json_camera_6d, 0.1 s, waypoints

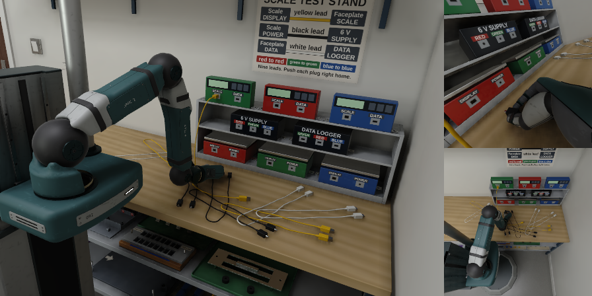R -33 88 1303, -4 4 100, 100 4 4, 4, tips 16 33 125, 16 60 125, 7 43 67. Base. Camera 584, 5 -93 -37
{"arm": {"position": [-0.033, 0.088, 1.303], "rotation": [0.042, -0.998, 0.038, 0.998, 0.044, 0.036], "gripper": 0.004, "thumb": [0.016, 0.033, 0.125], "index": [0.016, 0.060, 0.125], "middle": [0.007, 0.043, 0.067]}, "base": [0.000, 0.000, 0.000]}

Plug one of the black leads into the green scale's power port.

{"arm": {"position": [-0.010, 0.041, 1.262], "rotation": [0.039, -0.998, 0.047, 0.998, 0.041, 0.042], "gripper": 0.000, "thumb": [0.016, 0.040, 0.123], "index": [0.017, 0.053, 0.124], "middle": [0.007, 0.044, 0.066]}, "base": [0.001, 0.000, 0.000]}
